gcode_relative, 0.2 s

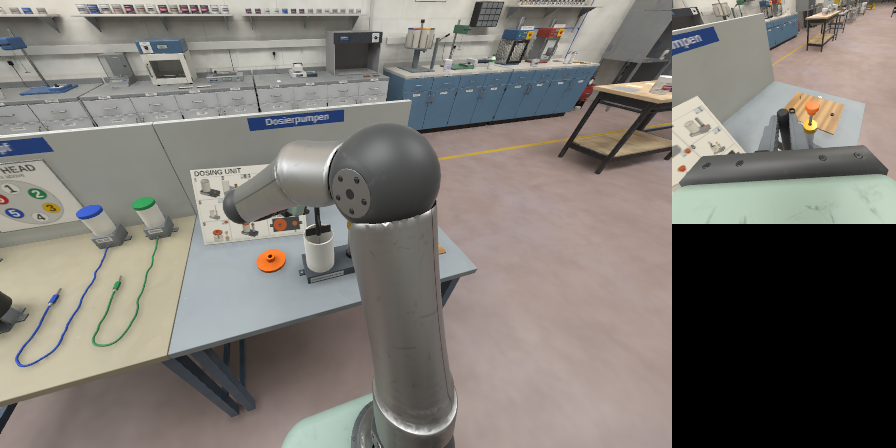R 568 17 1189, 52 -78 -36, -83 -55 0, 14. Base. Head -17 41. Camera 13 125 1570, 72 -22 -66, -30 -96 0

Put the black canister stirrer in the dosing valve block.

G91 G1 X0.1 Y-0.4 Z-6.4 A0.0 B0.0 C0.0 S0.0
